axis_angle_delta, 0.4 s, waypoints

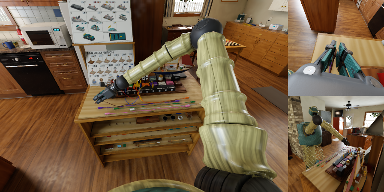R 810 -67 90, 37 73 -58, 85 -51 -11, 11. Base. Head -29 39. Camera 125 -43 620, 67 -38 -64, -49 -87 0

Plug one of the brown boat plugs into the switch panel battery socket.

position: -2.9 -11.0 5.2; rotation: -0.63 0.69 -0.36 25.7; gripper: 0.6
base: 0.0 0.0 0.0
